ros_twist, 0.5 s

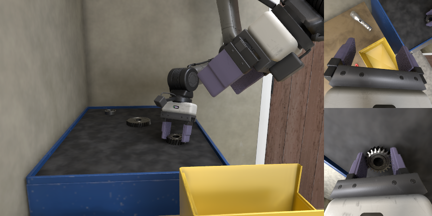R 354 -49 19, 26 15 -95, 51 -86 0, 54. L 510 292 237, 38 -64 -67, -90 -41 -12, 94. Base. Camera 803 576 290, -53 -82 -23, -84 54 0

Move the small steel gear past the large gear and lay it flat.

right_twist: {linear: {x: 0.001, y: 0.001, z: -0.001}, angular: {x: 0.00, y: 0.00, z: -0.02}}
right_gripper: {position: 0.092}
left_twist: {linear: {x: 0.000, y: 0.000, z: 0.000}, angular: {x: 0.00, y: 0.00, z: 0.00}}
left_gripper: {position: 0.094}
cmd_vel: {linear: {x: 0.000, y: 0.000}, angular: {z: 0.000}}
